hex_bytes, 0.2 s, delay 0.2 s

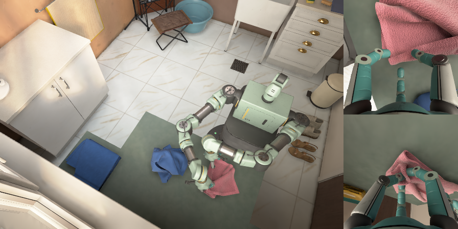R 208 1337 249, 26 96 -14, 47 0 88, 14, tips 0 5 143, 15 11 144, -16 13 144. L 274 1335 414, 26 96 -14, -12 -11 -99, 53, tips 0 35 147, 30 -17 146, -30 -17 147. Base. Camera 2183, 0 87 49, 100 0 0

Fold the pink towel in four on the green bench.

800800800800800800DA680080080080080080080080080084B8257988177DD8029A5800800800800800800800800800800800800
